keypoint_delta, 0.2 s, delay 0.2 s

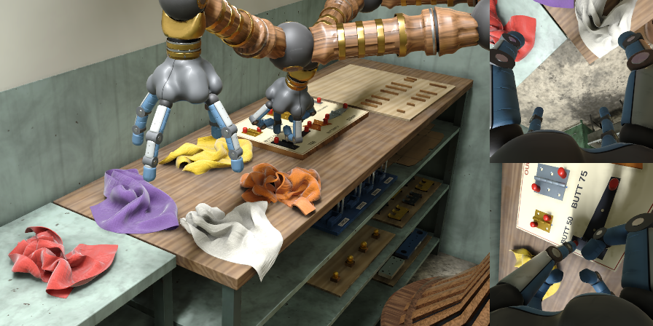R 110 685 1678, -20 90 40, 39 44 -81, 15, tips 0 -1 179, 34 0 132, 0 34 132, -34 0 132. L -98 486 1080, 0 100 0, 49 0 87, 195, tips 0 110 179, 110 0 179, 0 -110 179, -110 0 179. Base. Camera 746, 1 43 90, 100 -2 0

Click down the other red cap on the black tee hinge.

R540494537500499505503503497t500500500i501500500m500500501r500500500 L499501500500500500500501501 B500500500
